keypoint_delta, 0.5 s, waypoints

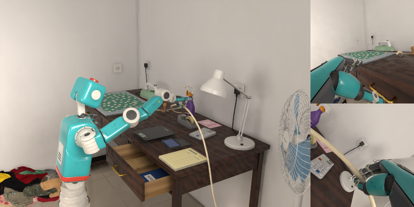R 147 454 1489, 38 89 26, 74 -46 49, 0, tips 11 30 80, 14 40 83, 2 37 83, -11 95 65, -25 81 56. L -380 630 1777, 73 49 48, 29 42 -86, 63, tips 10 8 81, 14 -69 82, 3 -70 83, -8 -70 80, -19 -69 68. Camera 832, 0 28 96, 100 0 0

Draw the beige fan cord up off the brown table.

R501493502499501497499501497t501508496i499493498m500496498 L501492500499502499500502500
